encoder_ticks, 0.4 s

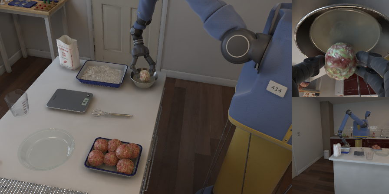R joints 23 123 -129 102 32 54 -60, -72 -766 983, 37 51 -78, -82 57 -1, 56, tips 0 -39 176, 15 40 178, -15 38 178. Torso joints 805. Base. Camera 1088 -60 1890, -67 -40 -62, -55 83 6
2308,3447,577,3207,2409,2661,1370,56,0,-39,176,15,40,178,-15,38,178,805,0,0,2048

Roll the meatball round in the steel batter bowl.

2194,3534,682,3324,2283,2493,1292,41,0,-35,175,15,37,177,-15,36,177,806,0,0,2048
